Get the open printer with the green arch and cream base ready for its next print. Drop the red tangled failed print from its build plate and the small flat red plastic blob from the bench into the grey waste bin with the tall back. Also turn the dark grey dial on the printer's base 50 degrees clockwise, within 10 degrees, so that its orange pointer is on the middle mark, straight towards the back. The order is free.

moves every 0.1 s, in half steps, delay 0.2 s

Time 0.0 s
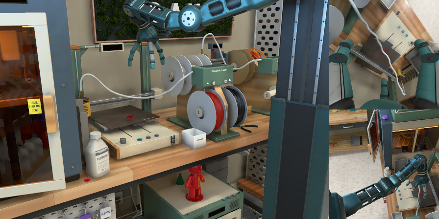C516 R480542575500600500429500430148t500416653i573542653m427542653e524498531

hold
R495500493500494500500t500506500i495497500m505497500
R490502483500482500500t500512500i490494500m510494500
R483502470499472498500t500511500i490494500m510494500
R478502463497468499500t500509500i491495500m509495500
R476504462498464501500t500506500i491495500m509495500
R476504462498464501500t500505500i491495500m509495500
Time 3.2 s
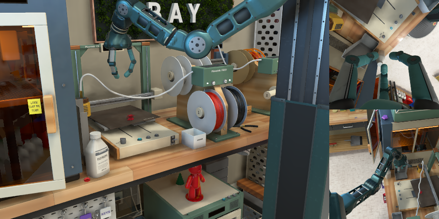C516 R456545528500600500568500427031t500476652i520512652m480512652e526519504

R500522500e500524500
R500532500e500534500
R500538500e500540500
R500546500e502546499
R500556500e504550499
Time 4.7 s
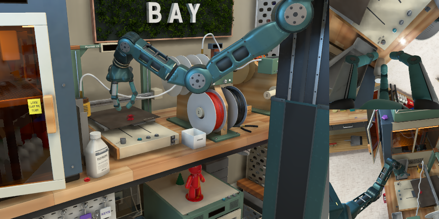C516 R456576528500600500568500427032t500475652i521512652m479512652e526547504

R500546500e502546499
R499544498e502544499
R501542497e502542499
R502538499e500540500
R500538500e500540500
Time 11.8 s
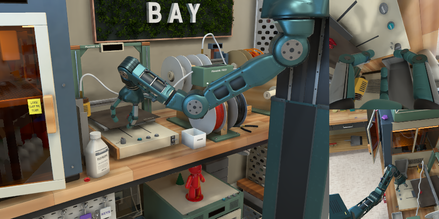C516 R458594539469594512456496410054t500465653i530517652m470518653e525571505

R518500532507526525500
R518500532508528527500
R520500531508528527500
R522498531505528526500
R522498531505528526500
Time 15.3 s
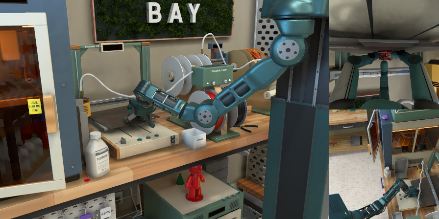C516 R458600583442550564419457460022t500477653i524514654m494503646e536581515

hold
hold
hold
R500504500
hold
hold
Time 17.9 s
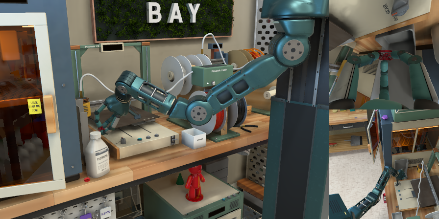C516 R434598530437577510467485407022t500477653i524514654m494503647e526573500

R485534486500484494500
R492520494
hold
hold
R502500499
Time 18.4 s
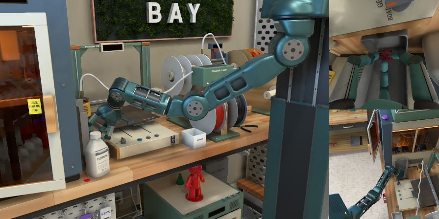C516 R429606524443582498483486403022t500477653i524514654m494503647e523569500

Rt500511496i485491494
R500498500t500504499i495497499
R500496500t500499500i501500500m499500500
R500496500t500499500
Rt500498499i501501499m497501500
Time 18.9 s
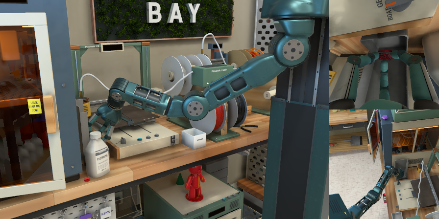C516 R429606524443582498483486403022t500477654i524514654m494503647e523569500

R500498500t500498499i501501499m497502500
R503494501500498500500t500495499i504502499m492505502
R519474500504494499500t500493499i505503499m485509504
R537450497511488494500t500495500i503502500m485509505
R550438491518480491500t500498500i499500500m488507504
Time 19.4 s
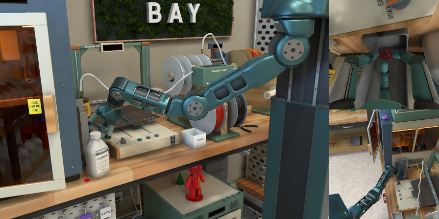C516 R429605524443582498483486402030t500473653i527516653m491505647e523569500

R552438484522474490500i497498499m493504502
R546446473524472489500m496502501
R537454466526472489500t500501500
R528462460526472489500
R522466454524472489500
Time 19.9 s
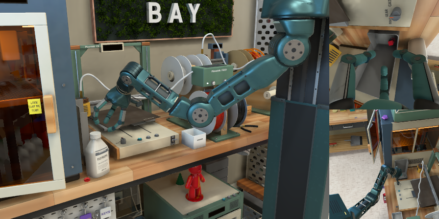C516 R441590521449586502502503400046t500468653i528516652m474515652e527575498

R517472452524472489500
R514476450524474489500
R511480447524474489500
R508484446524472489500
R506490445524472489500
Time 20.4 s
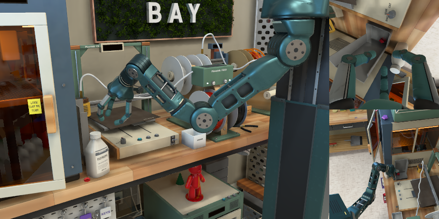C516 R448581509456589510528524407046t500469653i527516652m474515652e528577489

R504494446524472491500
R501500444524472491500
R499504445526474489500
R500510447526474489500
R498514448524472489500
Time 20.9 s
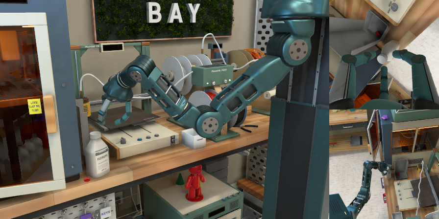C516 R449579494461590520554540426046t500469653i527516652m474515652e530578479

R496518448524472489500
R495522451524474489500
R494530453524474489500
R493534456524474489500
R492538460524472489500
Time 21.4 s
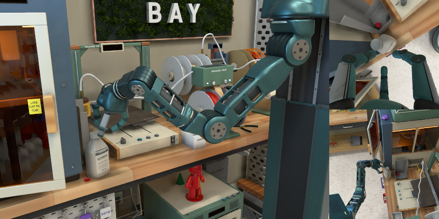C516 R448583481464587532574548453046t500469653i527516652m474515652e533579471

R492542465524472489500
R489548468524474489500
R487554471524474489500
R484558478524472489500
R482560485524472489500
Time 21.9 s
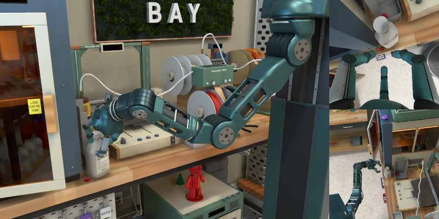C516 R446594470463582543587546485046t500469653i527516652m474515652e538582467

R482562496522476490500
R480562505520478491500
R479554512514482493500
R482542515509486495500
R489524510
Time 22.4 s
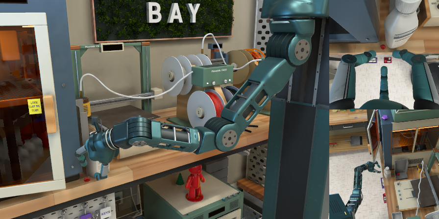C516 R441610468460576552592537516046t500469653i527516652m474515652e540583467

R497508503502498499500
hold
hold
R500500500
hold
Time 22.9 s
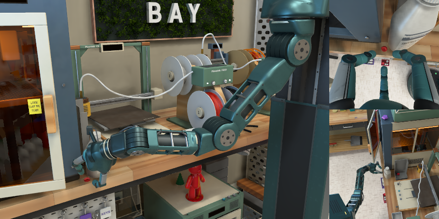C516 R438616470459574553591533523046t500469653i527516652m473515652e539583469

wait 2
R514504510500504500500
R524508521500510500500
R524510532500512500500
R517510534500514500500
R509506531500512500500
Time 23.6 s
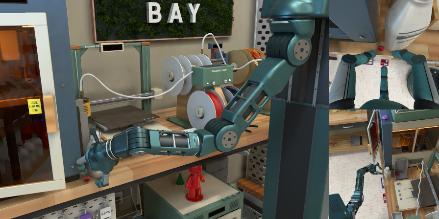C516 R441617472461574554592534520046t500469653i527516652m473515652e541585469

R503504527500508500500
R500502523
R499500522
R499498522
R500500523
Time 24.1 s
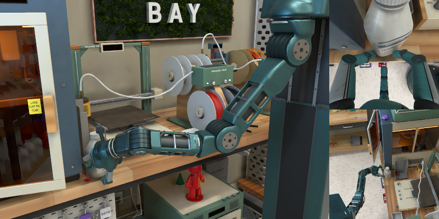C516 R443619480466574557593534512046t500469653i527516652m473515652e542587472

R499500522
R500500519
R500500513
hold
hold
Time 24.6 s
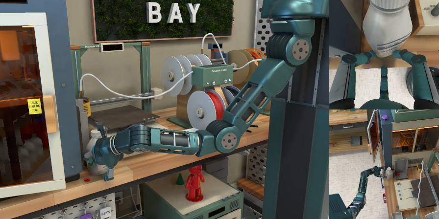C516 R443619486466574557593534512046t500469653i527516652m473515652e542588475

Rt500499499
R501500496
R497500473500494500500
R491502450500488500500t500500501
R473506442500486500500
R453508445500484500500
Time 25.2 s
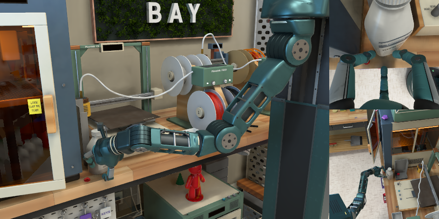C516 R443619484465574557593534514046t500468652i527516652m473515652e542588474

R445514460500484500500
R450520480500484500500
R466524493498486501500
R481524500498490501500
R492518503
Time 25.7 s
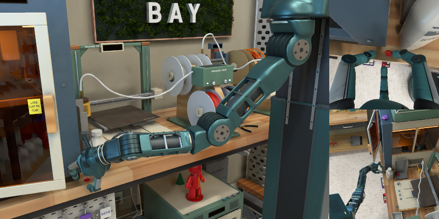C516 R432622472457574552590533527046t500468653i527516652m473515652e534579470

R496510501
hold
R500504500500498500500
hold
hold
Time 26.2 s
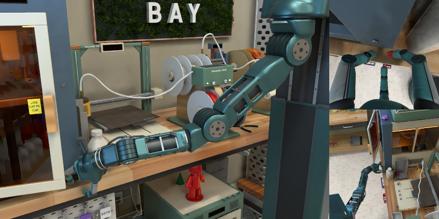C516 R429626472455574549589534531046t500468653i528516652m473515652e532577470

hold
R500498500i499499501
R497492499
R492492496
R490494495
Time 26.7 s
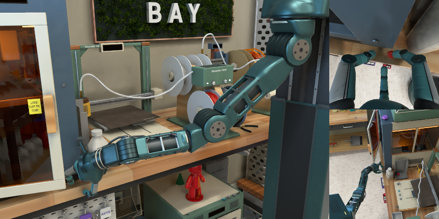C516 R429626472454574549589533532046t500468653i527516652m473515652e532578470

R492500496
R495504498
R497506499
R500508500i500500499
Ri500500499
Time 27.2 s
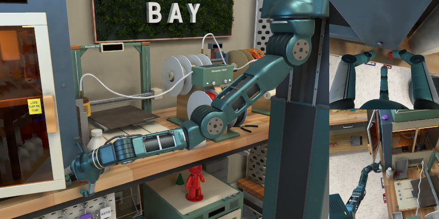C516 R427625471454574549589534532046t500468653i527515653m473515652e530574469

hold
hold
R502504499
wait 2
R500504500
hold
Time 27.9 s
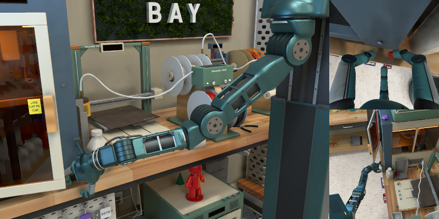C516 R427626471454574549589534532046t500468653i528516652m473515652e530574469

hold
R504504501
R508504499i499499501
R513504500
R516504498
R517504500
R515504501i498499500
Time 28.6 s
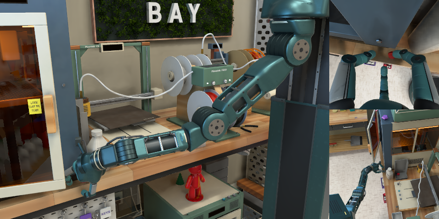C516 R428626471454574549589534532046t500468653i528516653m473515652e532576470

R513504500
R511504500
hold
R503506501
hold
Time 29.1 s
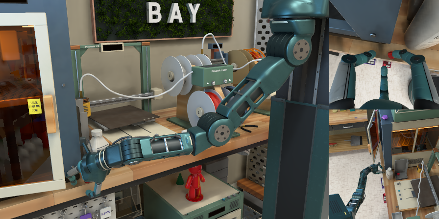C516 R432625471454574549589534532046t500468653i527516653m473515652e536581470

hold
R502494499
R503484501t500504499m502499500
R501484504497506499500t500506499m504498500
R501488508495512498500t500506500
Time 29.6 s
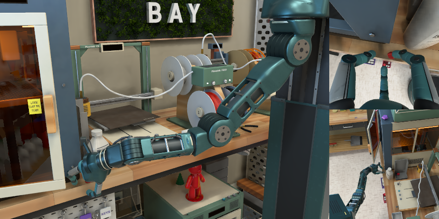C516 R432625471454574549589534532045t500468653i526515653m473515652e536581470

R504492511495514498500t500501500i497498499m501499500
R508496516497514497500t500504498i491495497m505497498
R508500516497514497500t500501500i499499500m500500501
R505504513497514497500t500505499i496498499m505497499
R503512509497510497500t500507498i493496497m509495497
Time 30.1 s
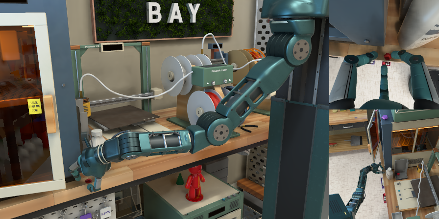C516 R433622473461577551592533522036t500474652i523513652m477513652e535580470

R499518504497506499500t500499501i500500501m500500501
R499518503m497502501
R498516501
hold
R503508501499500498500t500499500
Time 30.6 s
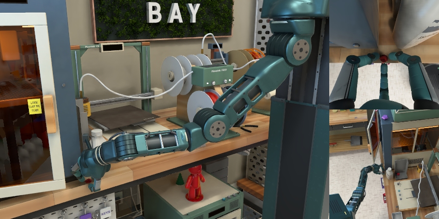C516 R434626476466579552594532514029t500477652i520511652m481511652e532577470

Ri502501501
hold
hold
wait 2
R502502499t500506500i496498501m504498500
R502498499t500511500i491495501m509495501
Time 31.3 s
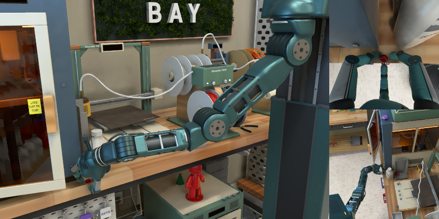C516 R434626476466578552594531514033t500475653i521512652m479512652e532576470

R500496500t500512500i490494500m510494500
R497498503t500502499i496498498m502499499
R496500506t500502498i493496496m506497496
R494500508t500502497i494496495m507496495
Ri496498498
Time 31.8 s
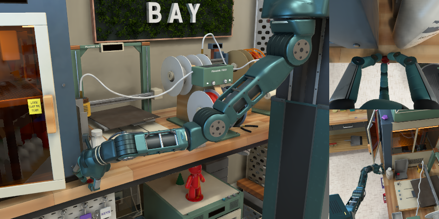C516 R434625476466579552594531514019t500484652i515509653m483510653e532577470

hold
Ri498499499m508495496
Rm508495496
Rm508494496
Rm507494496
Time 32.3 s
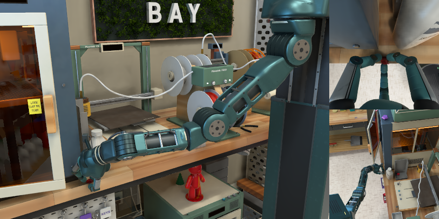C516 R434625476467579551594531514018t500485651i514508651m482510652e532576470

Ri498499500m507494496
Rm507494496
R498498505i499500500m508494496
R499498503i499500500m508493496
R501498497m508493496
R503498497m507493496
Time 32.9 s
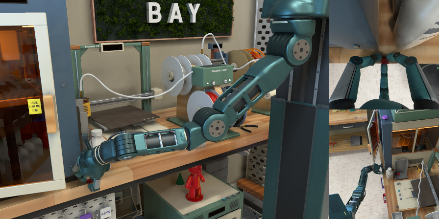C516 R434625476467579551594531514018t500485651i514508651m482510652e532576470

R503498497i498499499m506494497
R503498497t500504499i496498498m505495497
Rt500505498i495497497m505495497
Rt500506498i493496497m505494497
Rt500504498i496497498m502496499
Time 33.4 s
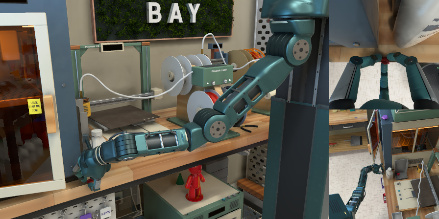C516 R434625475466579552594531514015t500485651i515508652m487508651e532577470

Rm502496499
Ri496497498m501496499
Ri496497498m502496499
Rt500504498i496497498m501496499
Ri496496498m501496499
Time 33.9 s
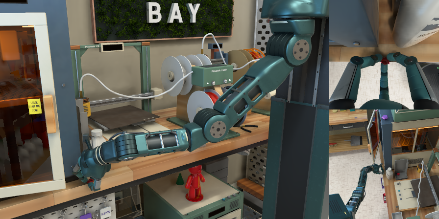C516 R435625475466579552594531514014t500486651i514508652m487507650e532577470

R499498498i496496498m501496499
R499496498i496496498m501496499
R502494499t500505498i496496498m501496499
R502494499i497496498m501496499
Ri497496498m501496499
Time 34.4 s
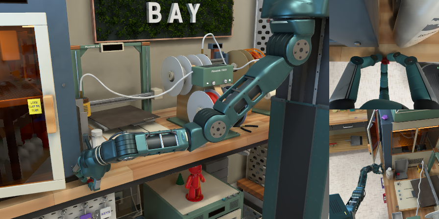C516 R434625475466579552594531514014t500486651i514508652m487507651e532577469

Ri497496498m501496499
Ri496496498m500496499
Ri496495498m500496500
Ri497495498m500496500
Ri497495498m501496499
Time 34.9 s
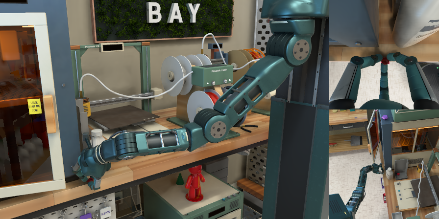C516 R435624475466579552594531514014t500486651i514508652m487508651e533577469

Rt500506498i496495498m502495499
Ri496495498m502495499
Ri496495498m501496499
Ri496494498m501496499
Ri496494498m501496499
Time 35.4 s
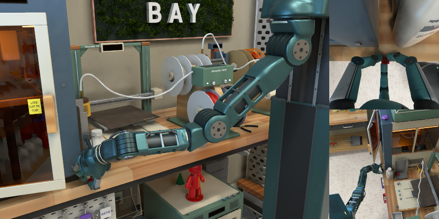C516 R435624475466579552594531514014t500487651i514508652m487508651e533577469

R500498500t500505497i496494498m501496499
R500494500i496494497m501496499
R500490500i496494497m501496499
R501488504i496494497m501496499
R502488506t500506497i497494497m501496499
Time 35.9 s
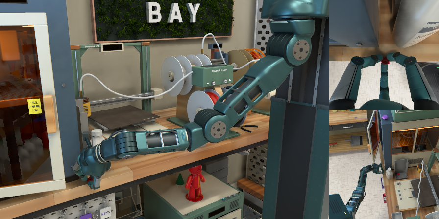C516 R435623475466579552594531514014t500486651i514508652m487508651e533577469

R503490509i497494497m501496499
R507494513i497494498m501496499
R505498509i497494498m501496499
Ri496494498m501496499
Ri496494497m501496499
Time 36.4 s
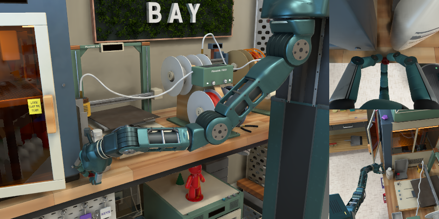C516 R436621477466579552594531514014t500487651i514508652m487508651e534579471

Ri496494497m501496499
R503498501i496494497m501496499
R519494506496504501500i497494498m501496499
R539488514493506505500i497494498m501496499
R557482522487508507500i496494498m501496499
R567476533484510508500i496493497m501496499
